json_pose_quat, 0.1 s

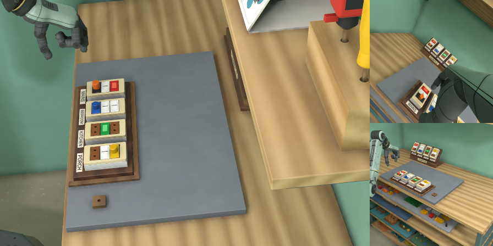R 452 110 195, 0 0 -100, 100 0 0, 45, tips 20 12 149, 20 100 150, 8 52 89, -14 48 79. Camera 460 -1171 1071, 16 72 -68, 96 -26 -5
{"arm": {"position": [0.452, 0.110, 0.195], "rotation": [0.000, -0.708, -0.706, 0.001], "gripper": 0.045, "thumb": [0.020, 0.012, 0.149], "index": [0.020, 0.100, 0.150], "middle": [0.008, 0.052, 0.089], "ring": [-0.014, 0.048, 0.079]}}

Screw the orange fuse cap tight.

{"done": true}
